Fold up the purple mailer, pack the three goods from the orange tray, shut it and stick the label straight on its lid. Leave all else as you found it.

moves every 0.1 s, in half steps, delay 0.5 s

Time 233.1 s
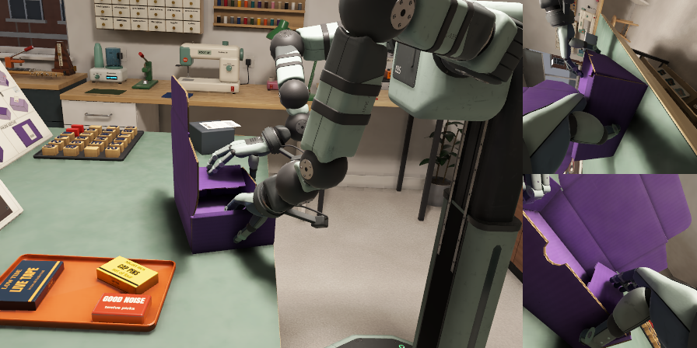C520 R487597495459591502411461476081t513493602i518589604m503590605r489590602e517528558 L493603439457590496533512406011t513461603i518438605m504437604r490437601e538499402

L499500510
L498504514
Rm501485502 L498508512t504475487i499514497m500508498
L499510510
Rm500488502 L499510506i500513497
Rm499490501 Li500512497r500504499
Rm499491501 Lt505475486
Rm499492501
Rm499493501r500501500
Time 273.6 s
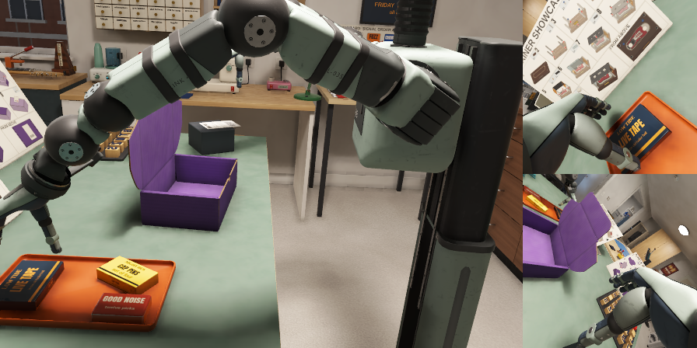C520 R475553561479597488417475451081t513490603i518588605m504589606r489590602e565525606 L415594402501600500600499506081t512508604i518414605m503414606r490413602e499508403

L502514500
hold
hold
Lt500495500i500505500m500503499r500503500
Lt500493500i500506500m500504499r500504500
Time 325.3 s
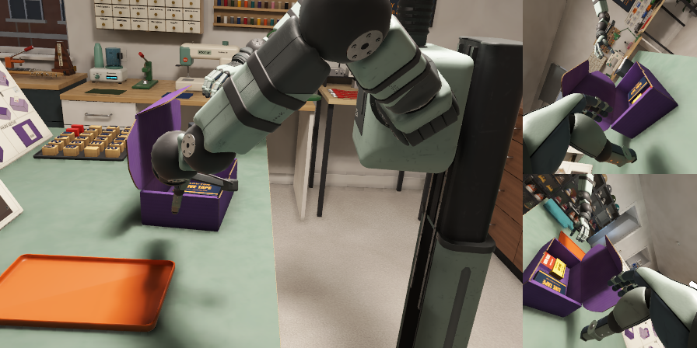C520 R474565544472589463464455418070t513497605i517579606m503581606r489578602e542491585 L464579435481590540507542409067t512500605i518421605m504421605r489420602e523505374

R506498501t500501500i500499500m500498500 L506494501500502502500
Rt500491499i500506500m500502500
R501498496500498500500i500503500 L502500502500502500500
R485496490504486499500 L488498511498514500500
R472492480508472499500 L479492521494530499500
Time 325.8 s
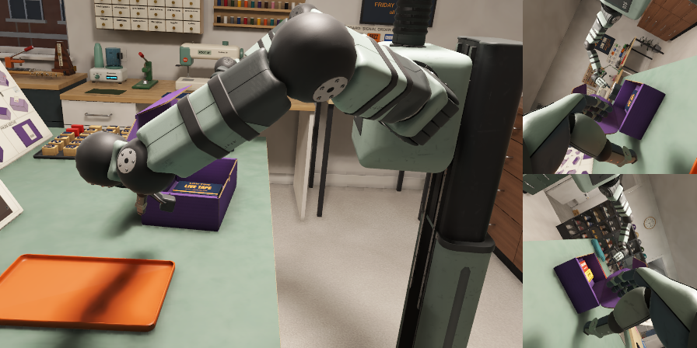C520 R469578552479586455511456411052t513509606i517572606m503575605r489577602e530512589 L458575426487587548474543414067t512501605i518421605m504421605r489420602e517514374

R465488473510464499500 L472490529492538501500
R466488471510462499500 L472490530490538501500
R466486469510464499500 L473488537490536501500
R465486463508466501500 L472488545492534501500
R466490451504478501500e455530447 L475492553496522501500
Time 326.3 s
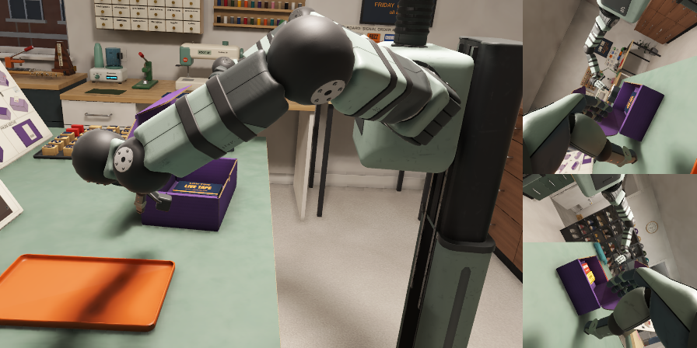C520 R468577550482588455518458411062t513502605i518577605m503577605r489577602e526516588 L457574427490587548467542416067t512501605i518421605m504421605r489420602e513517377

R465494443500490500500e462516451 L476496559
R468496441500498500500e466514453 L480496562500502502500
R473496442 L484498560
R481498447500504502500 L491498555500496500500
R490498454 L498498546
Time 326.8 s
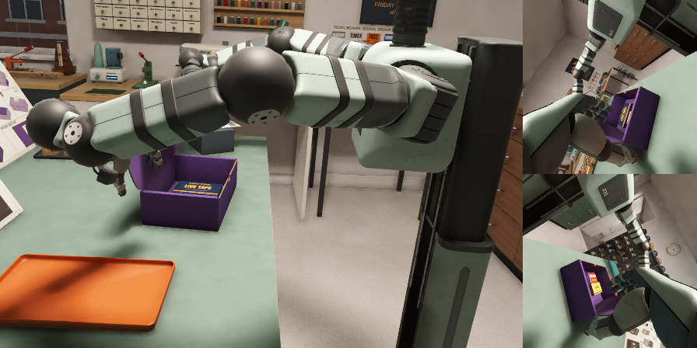C520 R458574542497591459545465418063t513502605i518577605m503577605r489577602e514528577 L449572437505591541441536428067t512501605i518421605m504421605r489420602e500526392

R500498474500504500500 L502498527502496500500
R504498488
hold
hold
hold
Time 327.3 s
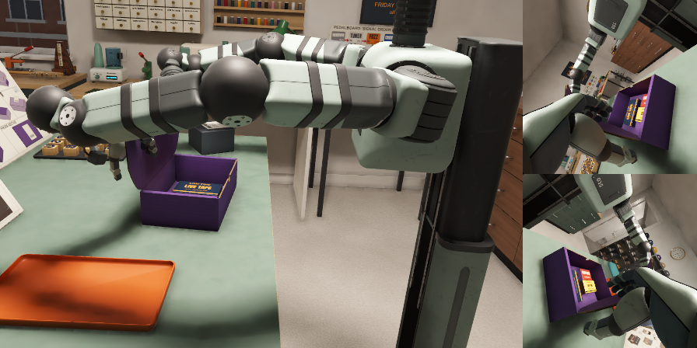C520 R450574528497591459546465418063t513502605i518577605m503577605r489577602e508529569 L444572452505591541441536428067t512501605i518421605m504421605r489420602e495528401

hold
R504500501
R504500503r501500501
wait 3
R510498497498504502500t500503500i500497500m500496500r500501500 L508498499500496500500t500497500i500504500m499504500r500503500
R515498496498508502500t500505500i500495500m500495500 L514496500500494500500t500496500i500506500m499505500r500505500
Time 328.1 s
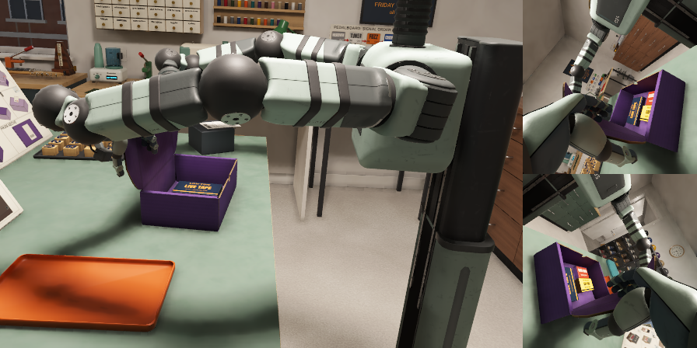C520 R450574526497591459545465418063t513502605i518577605m503577605r489577602e508529568 L444571454504591542442536427067t512501605i518421605m504421605r489420602e495528401

L514496500t500496500m500505500r500505500
R508498499500504500500t500504500i500498500m500499500 L510498499502496500500t500496500i500504500m500505500r500505500
R508500497496514499500t500512500i500494500m500496500 L508500501504484501500t500496500r500504500
R511498493492528501500t501519498i500490499m500494499r500499500 L512498504506472501500t500497500i500502500m500501500r500505500
R515496492492534501500t501515499i500491500m500495500 L515494506508466499500t501488500i500507500m500502500r500505500
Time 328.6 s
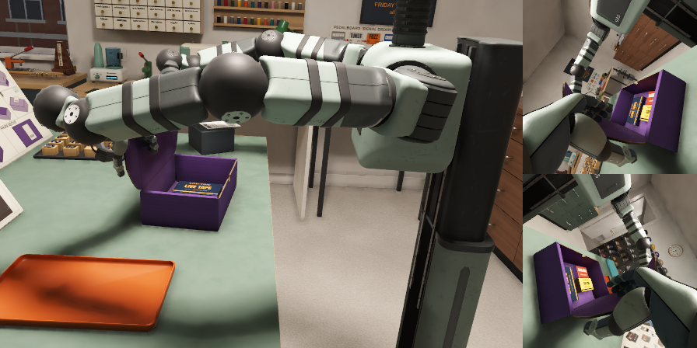C520 R450574525495591458543464417058t513504605i517575605m503574605r490578603e509527570 L445571454503591542443536426062t513498605i518424605m503423605r489422602e496526400

R517494492492536501500i500493499m500494499r499500500 L517494506510464499500t502479498i500512499m500504499
R515496490490536501500i500496500m500494500 L515496506510464499500t502481499
R513498490490536501500t500499500i500499500 L515496506508464499500t501486498i500509499m500507499r500502500
R513498492490536501500t500499500i500499501 L513496506508464499500t501493499i500505500m500508500
R513496492490536501500t501500500i500499500m500498500 L515496506508464499500t501497499r500501500e531484466
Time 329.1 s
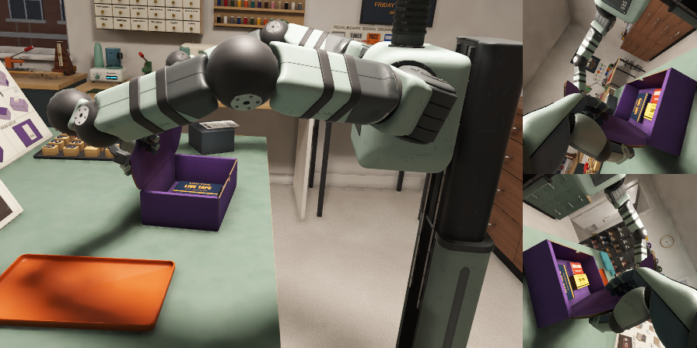C520 R452574524488589456528461412035t512518604i517564605m503568605r490578603e513519574 L447571455496589545457539419053t512494605i518429605m503428605r489429602e500519393

R513498490492534501500t501501500i500499500 L515496508510464499500t501499500i500500501m500503501e528490470
R512498489492534501500t502500500r500501500 L513494510510466499500t502501500i500498501e526490475
R510498487492534501500i500501500m500500501 L513496512508466499500t502501500
R510498489492534501500 L513496512508466499500i500498500m500499500
R510498489492530501500t502500500 L511496512508468499500t503500500r499500500
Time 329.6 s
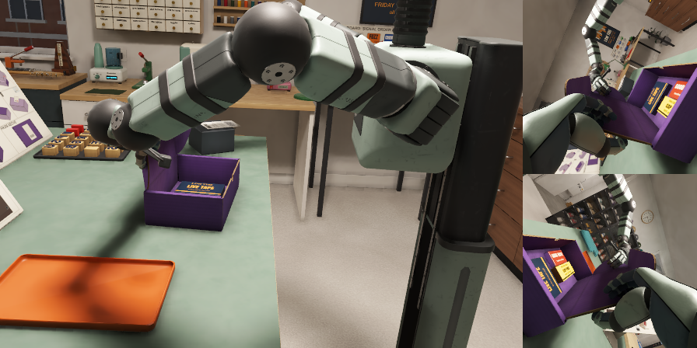C520 R454573522472585455499453412031t511518604i517561605m503562605r490578603e521507579 L449571457481585549485546413029t511481604i518442604m503437604r490431602e509511384

R508498487492528501500i500501500 L509498511506472499500
R506496487492526501500 L508498513506474499500t503499500i500499500
R504498484494526501500 L508498515506474499500t503499500r499500500
R503498478492528501500 L509498519506472499500
R504498472492528499500 L509498525508472499500i500499500
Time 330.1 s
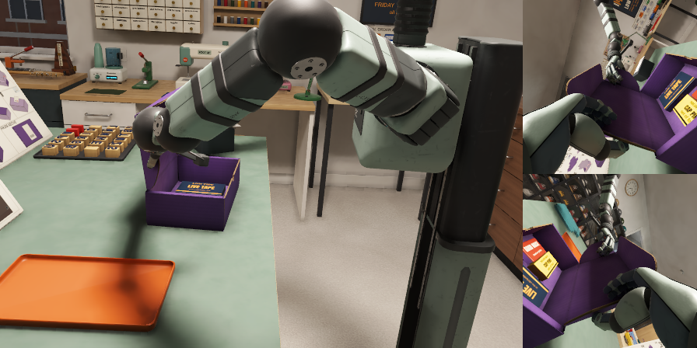C520 R456573520459582460474447419032t510517604i517561605m503561605r491578603e527502581 L452570459466581547511553416035t510486604i518440605m503437605r490432602e515508379

R504498470494520499500t503501500 L508500529506480499500
R502498472498510500500 L506500527502490498500
R501500480 L504500519t503499500i500496500m500497500r500501500
Lt503503500i500493500m500494500r500497500
L504500503502500500500t504506500i500491500m500492500r500494500
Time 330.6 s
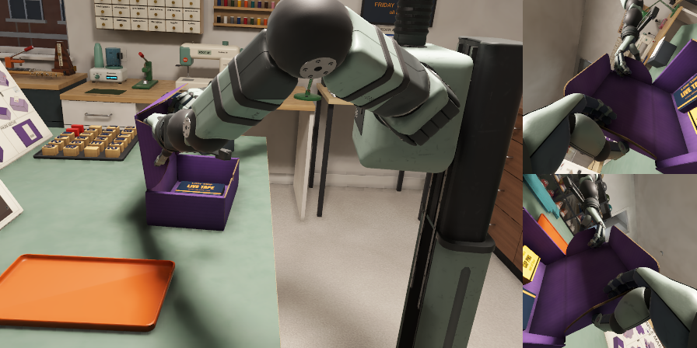C520 R457572515449579466455442432033t510516604i517562605m503561605r490577603e528501581 L453569463456579542532558425037t510488604i518439605m503437605r489433602e516508378

R502498498 Lt504507501r500493500
Lt504505501r500494500
Lt504503501r500495500
Rr500502499 Lt504500500
Lt503498500
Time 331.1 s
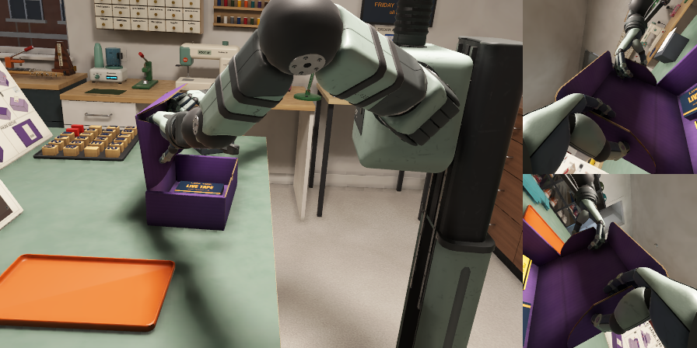C520 R456572512447579468452442435034t510515604i517562605m503561605r490578603e526501579 L453569467454579541535559427046t511491604i518432605m503432605r489432602e514508380

hold
Rr499500500 Lt502496500
Lr499499501
Rr500499500 Lt502495500
hold
Rt502500500i500502500m500503500r500492501 Lt502495500r499500500
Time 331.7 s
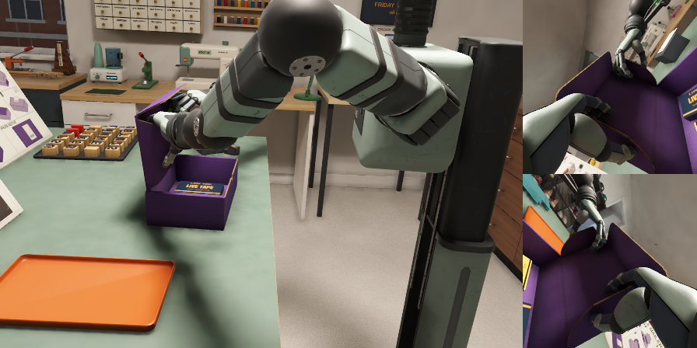C520 R456572511448579468452442434034t510515604i517562605m503561605r490580602e526501579 L454569467454579542535559427055t513497605i518429605m503429605r490426602e514508380

Rt503496501i500505501m500506500r500488500 Lr500501500
Rt503492500i500509500m500509499r500493500 Lt501495500
Rt503490500i500508500m500508500r500499500
Rt503492500 Lr500501500
Rt503495500
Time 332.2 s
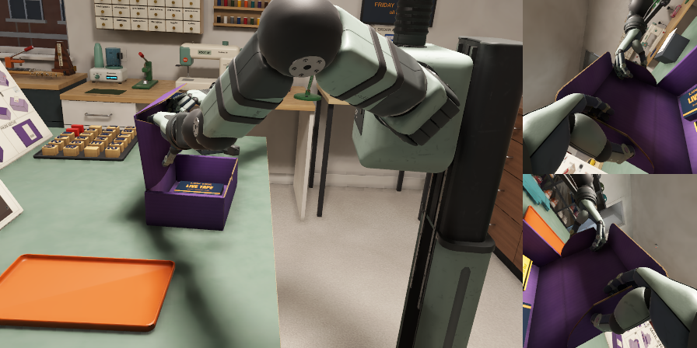C520 R456572511448579468452442434035t510515604i517562605m503561605r490578602e526501579 L454570467454579542535559427053t513495604i518429605m503429605r489426603e514508380

Lt501496500
Rt502500500
Rt501502500 Lt501496500
Rt501503500
R502500502 L502498500
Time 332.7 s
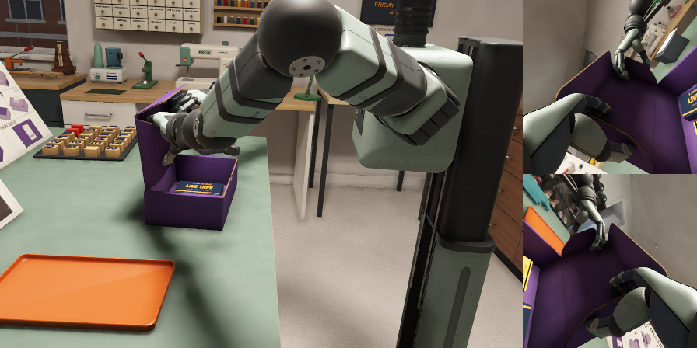C520 R456572511448579468452442434055t513503604i518571605m503571605r489572602e526501579 L453570467454579542535559427052t513493604i518429605m503429605r489427603e514508380

R499498520502490500500t501504501 L502498484498506502500
R496496542504478501500t501504501 L503496464494514501500t500496500
R496496544506468501500t500504501 L503496462492524501500
R498498530508464499500t500504500 L501498476492532501500
R500500518508464499500 L500502486492536501500
R498502512508464499500t499501500 L499502490492536499500t500500501
R501502510508464499500t499499500 L501502490492536499500
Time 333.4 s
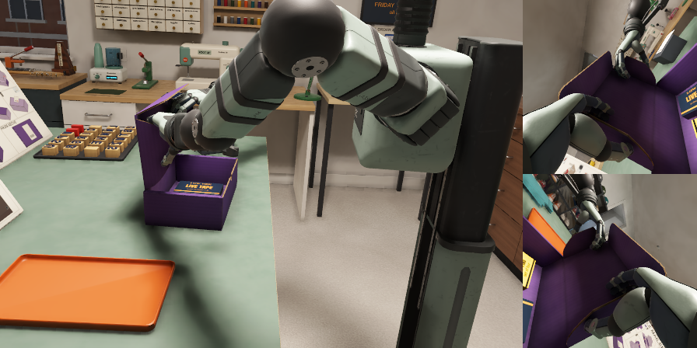C520 R456572515450579465457443430054t514505605i517571605m503571605r490572603e528501581 L454569463456579542532558425050t513491604i518429605m503429605r489427603e516508378

R505500511510462499500 L503500490492536501500t500503500
R507500511510462499500 L505500491492536501500
R507500509510464499500 L507500491490536501500
R509500509508464499500 L507500491492536501500
R511500512508464501500 L510500489492536501500
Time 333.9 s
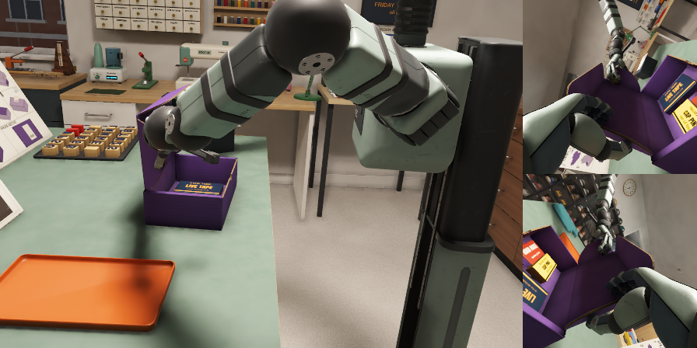C520 R456572520464582457483448416051t513508605i517571605m503571605r490572603e525503580 L454570459470583548506551414049t513490605i518429605m503429605r489427603e515507379

R513500512508464501500 L512502487492534501500
R513500510510464499500 L512500487492536501500
R517500512510462499500 L514500486492536501500
R518500517510464499500 L517500482492534501500
R526502534508472499500 L523500467494526501500
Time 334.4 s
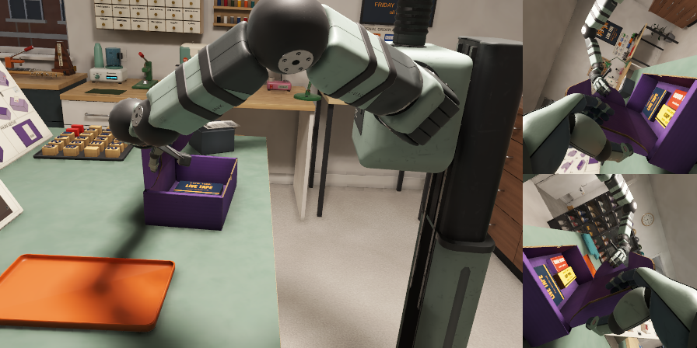C520 R458573523479586454513456411052t513507605i517571605m503571605r489572603e520508578 L455570456485586548477544413051t513493605i518429605m503429605r489427603e510508384

R535500551504484499500 L529500447496516499500
R542498562502492500500 L535498436
R544496562 L535496436498502500500
R531498542 L524498455
R514500518 L511500481
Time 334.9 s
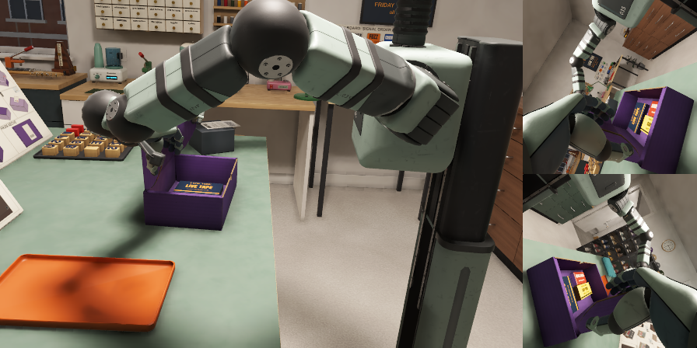C520 R462573528494590457540463416052t513507605i517571605m503571605r489572603e516515576 L459571451498590544452538421051t513493605i518429605m503429605r489427603e506510388

hold
hold
hold
hold
L506498501
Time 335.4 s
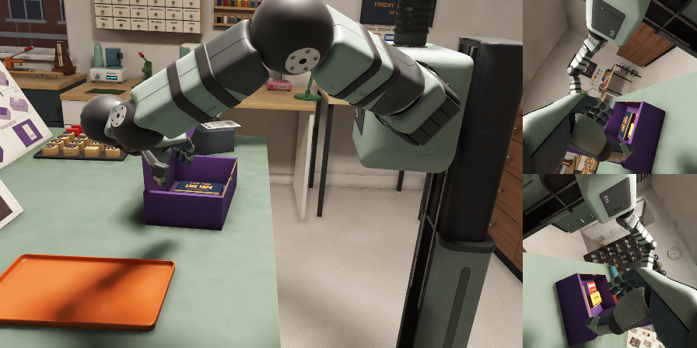C520 R470573540495590458543464417052t513507605i517571605m503571605r489572603e521514583 L466571438499590543450537422051t513493605i518429605m503429605r489427603e512508382

R504498499
R502498498 L504498501
hold
hold
hold
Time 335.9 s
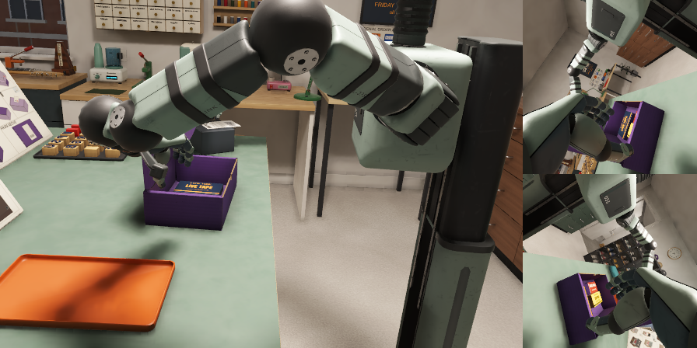C520 R470573540495590458543463417052t513507605i517571605m503571605r489572603e521514583 L465571438500590543450537422051t513493605i518429605m503429605r489427603e512508382

R490492499498526488500 L486492502502476488500
R474486499495550475500 L471486502501452474500
R468482500494560469500 L466484501500440468500
R468480500496560469500 L466482501500440470500e520508474
R467482502496560469500 L466482501500440470500
R467482502496560469500 L464482501502440470500
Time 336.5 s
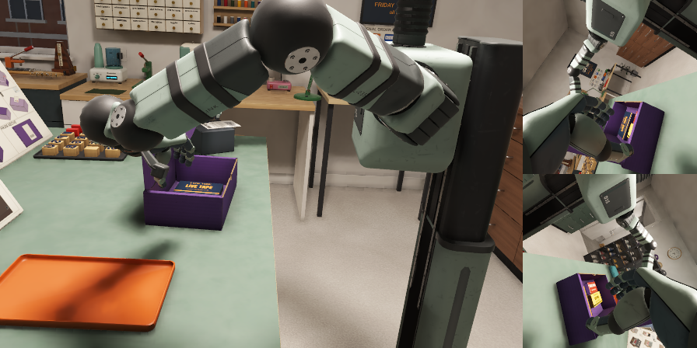C520 R469573540496590458541463417052t513507605i517571605m503571605r489572603e522514583 L465571438500590543451537421051t513493605i518429605m503429605r489427603e512508381

R467482502496562469500 L463482503502440470500
R466482499496562471500 L463484503500440468500
R466484497496560471500 L465484505500442468500
R467484490496558471500 L466484512500442470500
R470486468498550473500 L471484534499450476500
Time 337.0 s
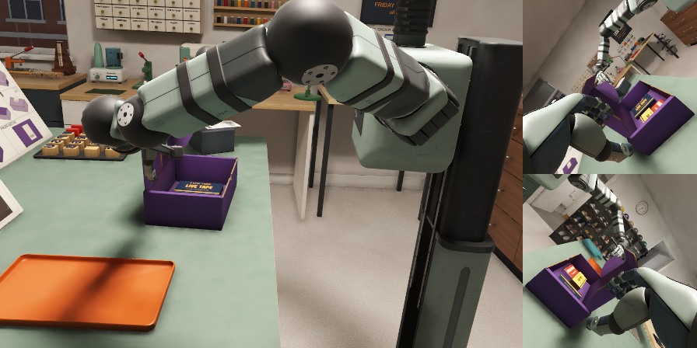C520 R460569540498590456481456412052t513507605i517571605m503571605r489572603e527509586 L455566439502590544510544411051t513493605i518429605m503429605r489427603e518509375

R475488448497540479500 L477486553501460480500
R485492460497524490500 L488492543501478490500
hold
R502498498
L504498501500500500500
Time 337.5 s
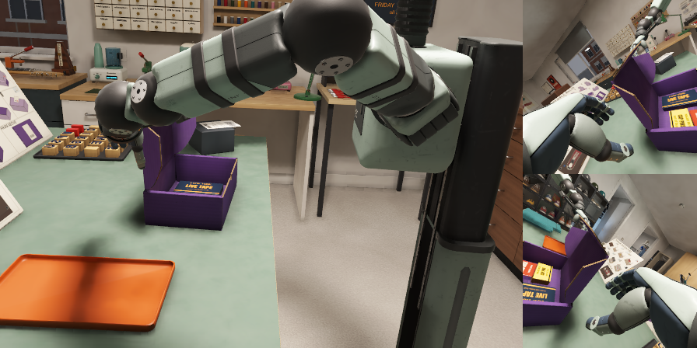C520 R451565539498588453428466439052t513507605i517571605m503571605r489572603e531500583 L446562441503588547565534432051t513493605i518429605m503429605r489427603e520504376

hold
hold
R502498500
hold
R502498500 L502500498
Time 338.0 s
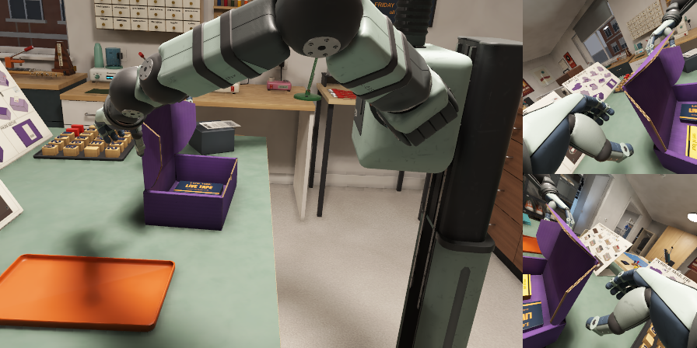C520 R448564532497588453418471451052t513507605i517571605m503571605r489572603e530497581 L443561448502588548575530442051t513493605i518429605m503429605r489427603e519502379

R500498500
L500500500
hold
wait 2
R505498480502500500500e495500495 L508498519
R507500461 L511498540498500500500
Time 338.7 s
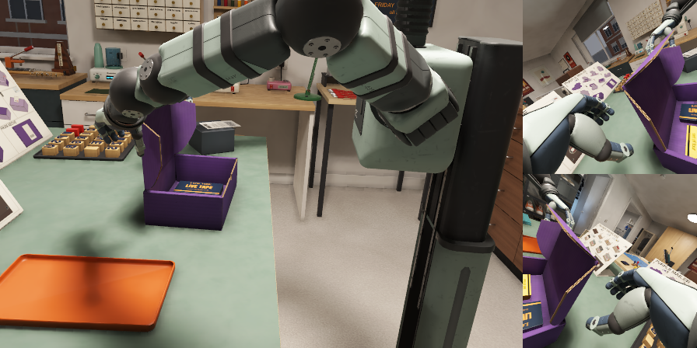C520 R447564532497588453418471451052t513507605i517571605m503571605r489572603e530497581 L443561448502588548576530442051t513493605i518429605m503429605r489427603e518502379

R508500455 L512498548
R508500459 L510496544
R507498465 L511498536500502500500
R508498467 L512498532
R510498471 L514498528500500502500
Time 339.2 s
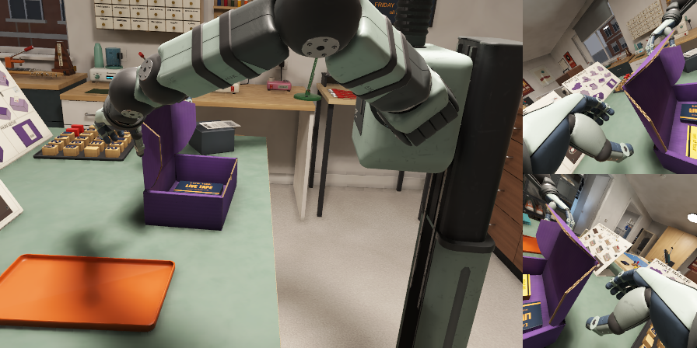C520 R447564530497588453418471450052t513507605i517571605m503571605r489572603e530497580 L443561451502588547576529441051t513493605i518429605m503429605r489427603e517501381

R514500472500500502500 L516498528501500504500
R516500474501500504500 L517498526501500504500
R515502476501500506500 L517500522501500504500
R510500485 L512500514t502498500
Rt502502499 L505498507500500502500
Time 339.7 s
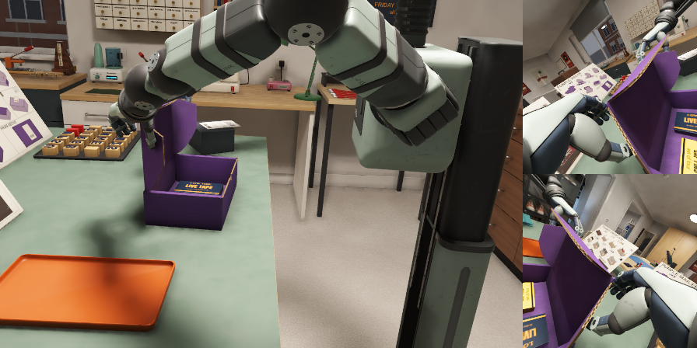C520 R449564520497588453418471450052t512506605i517571605m503571605r489572603e528495576 L446561461503589546575529441052t512494604i518429605m503429605r489427603e515499385

L502498502t503497500
hold
R504500499 L506500501t504496500
R518506498499500506500t503503500 L518506500501500506500
R534512499501500510500 L533512498501500510500t504496501e509512479
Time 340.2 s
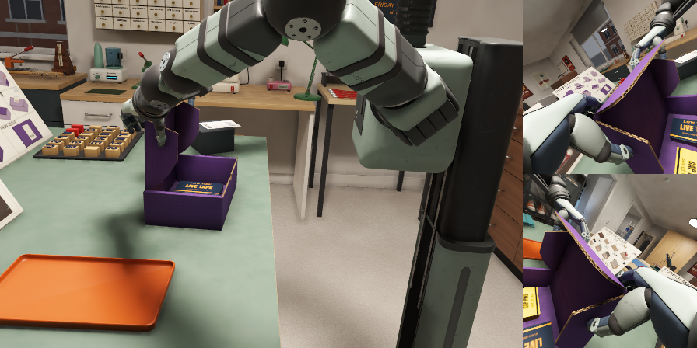C520 R451564515494589454419469450053t511506605i517571605m503571605r489572603e528493575 L449562466500588547574531441053t511495604i518429605m503429605r489427603e515499386

R533512498501500510500t503503501 L533512498501498510500
R516506498 Lt503497501
hold
Rt503501501
R506502501500500502500 L506504501500500502500
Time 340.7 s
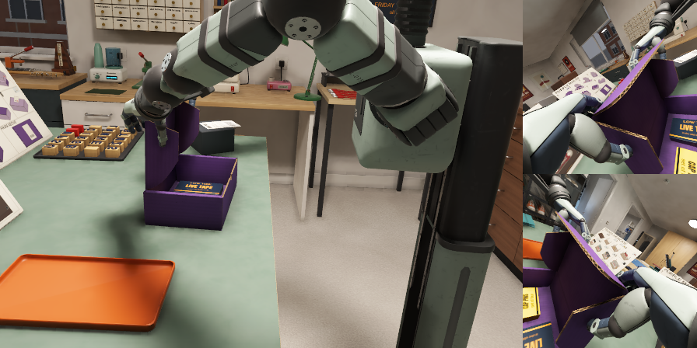C520 R453565514492588454420467450052t512507604i517571605m503571605r489572603e530493577 L450562466498588547573533441052t512493604i518429605m503429605r489427603e516499384

R518510498499502508500 L518510500501500506500
R529516498498502512500t502501500 L528518500502500512500t502499500
R534522499500500516500 L534524499502500516500
R531520498500500516500 L531520498500500514500
L518510500
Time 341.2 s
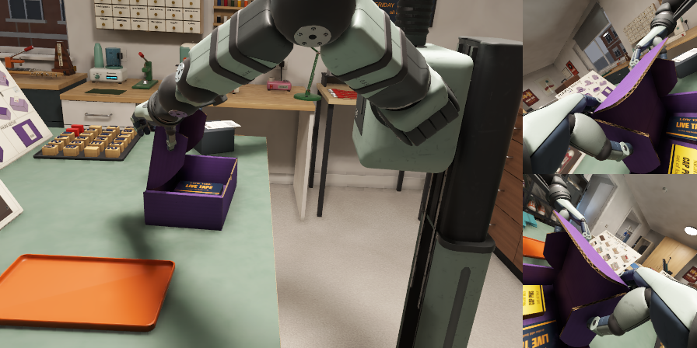C520 R456566514489588454421464450051t513507605i517571605m503571605r489572603e531493578 L453564466494588547572536441051t513492605i518429605m503429605r489427603e517500382

Rt501500500 Lt502500499
R502500500
Rt501500500i500498500 L502500500
R508506499501500504500 L508506499501500506500t501500500
R518516498502500514500 L518516498502500514500
